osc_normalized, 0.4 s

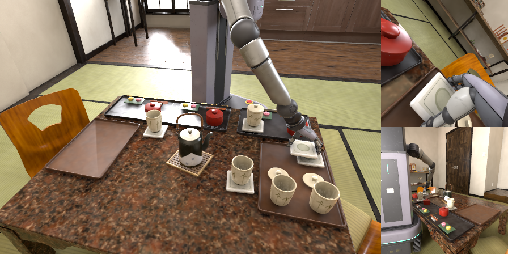R 500 -245 374, -1 0 -100, 91 42 -1, 81, tips 13 -13 102, 18 91 103, 3 90 105, -11 90 102. Base. Camera 632 -1063 996, -53 61 -58, 77 64 -3

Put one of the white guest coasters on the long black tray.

[-0.630, -0.164, 0.151, -0.011, -0.020, 0.018, -0.88, -0.010, -0.004, -0.004, 0.000, 0.000, 0.000, 0.000, 0.000, 0.000, 0.000, 0.000, 0.000, 0.000, 0.000, 0.000]
